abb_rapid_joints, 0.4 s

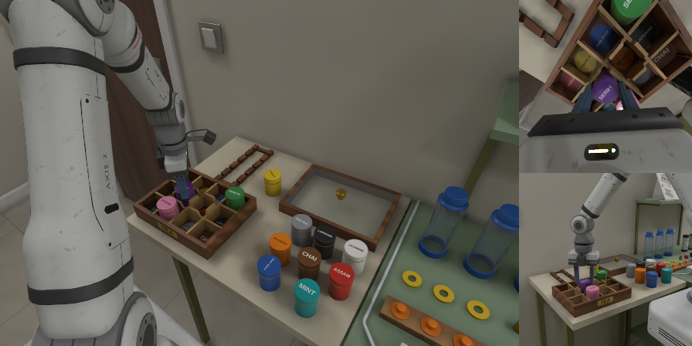R joints -39 26 117 0 37 81, 417 291 77, -1 0 -100, -67 -74 1, 47. Torso joints 524. Base. Camera 53 -271 627, 60 50 -63, 61 -79 -5
MoveAbsJ [-39.1,26.4,117.1,0.3,36.9,81.0], vmax, fine, tool0;
g_MoveTo 47.3;
Set_torso [524.3];
Set_base [0.0,0.0,0.0];

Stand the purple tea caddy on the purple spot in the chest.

MoveAbsJ [-39.1,27.1,117.3,0.3,36.0,80.9], vmax, fine, tool0;
g_MoveTo 43.3;
Set_base [-0.1,0.1,0.0];
